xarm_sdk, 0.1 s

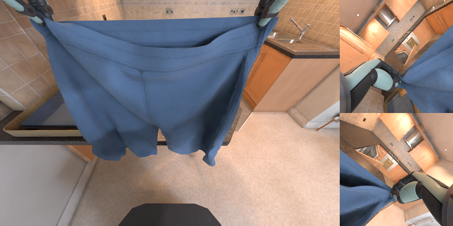R 364 -142 1336, 26 -6 -96, 94 -20 26, 0, tips 16 39 102, 19 47 106, 6 43 104. L 364 195 1337, 26 0 -97, -97 0 -26, 0, tips 11 -40 101, 19 -47 105, 3 -46 104. Base. Head 0 39. Camera 146 1 1363, 69 0 -73, 0 -100 0
right.set_servo_cartesian([363.7, -141.5, 1335.6, 164.7, 0.3, 78.0])
right.set_gripper_position(0)
right.move_thumb(15.6, 38.9, 102.4)
right.move_index(18.8, 46.8, 105.7)
right.move_middle(6.4, 43.2, 103.9)
left.set_servo_cartesian([364.2, 195.0, 1337.2, -164.8, -0.2, -90.1])
left.set_gripper_position(0)
left.move_thumb(11.5, -40.2, 101.2)
left.move_index(18.8, -46.5, 105.3)
left.move_middle(3.4, -45.7, 103.7)
base.move(0.0, 0.0, 0.0)
head.move(0.1, 39.0)

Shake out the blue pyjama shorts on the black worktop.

right.set_servo_cartesian([364.9, -141.9, 1329.3, 164.9, -0.2, 78.0])
right.move_thumb(17.9, 67.7, 83.3)
right.move_index(15.3, 21.6, 91.5)
right.move_middle(4.3, 34.6, 98.6)
left.set_servo_cartesian([365.3, 195.6, 1329.7, -165.4, 0.2, -90.1])
left.move_thumb(17.4, -66.4, 83.9)
left.move_index(15.6, -22.7, 91.9)
left.move_middle(3.6, -37.0, 99.3)
base.move(0.1, 0.0, 0.0)
